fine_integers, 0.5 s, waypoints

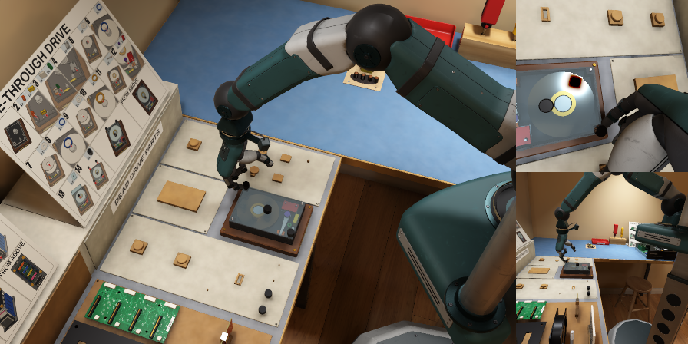R 449 359 85, 3 -60 -80, -5 80 -60, 49, tips 15 3 124, 15 91 125, 6 44 74. Base. Camera -339 607 1145, 59 -19 -79, -31 -95 0
44925,35937,8537,-872,29616,-9953,4896,1499,341,12403,1479,9119,12492,621,4355,7430,0,0,0

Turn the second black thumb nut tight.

44903,36599,8566,-576,29696,-9984,4753,1502,313,12402,1489,8860,12287,622,4371,7374,6,0,-3
